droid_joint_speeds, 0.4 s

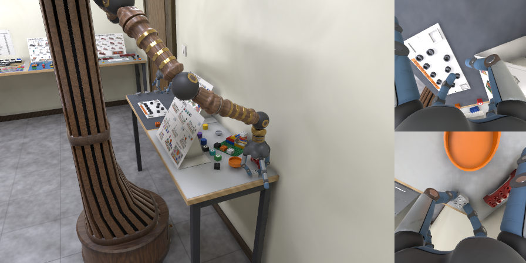R joints 66 49 -100 60 56 -64 16, 616 -535 24, 0 0 -100, 98 -20 0, 29, tips 0 -24 179, 146 0 158, 0 24 180, -146 0 157. L joints 81 75 -131 94 68 -52 -131, 484 551 119, 0 0 -100, 92 38 0, 40, tips 0 30 179, 146 0 157, 0 -30 178, -146 0 157. Torso joints 613. Base. Camera -114 -1546 864, 34 82 -45, 92 -38 0

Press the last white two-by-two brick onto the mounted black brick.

[0.19, 0.07, -0.05, 0.45, -0.07, -0.22, 0.12, 0.95, 0.000, 0.079, -0.049, -0.026, 0.000, 0.020, 0.000, -0.104, -0.079, 0.026, 0.000, 0.020, 0.00, 0.00, 0.00, 0.00, 0.00, 0.00, 0.00, 0.79, 0.000, 0.000, 0.000, 0.000, 0.000, 0.000, 0.000, 0.000, 0.000, 0.000, 0.000, 0.000, 0.000, 0.000, 0.000, 0.000]
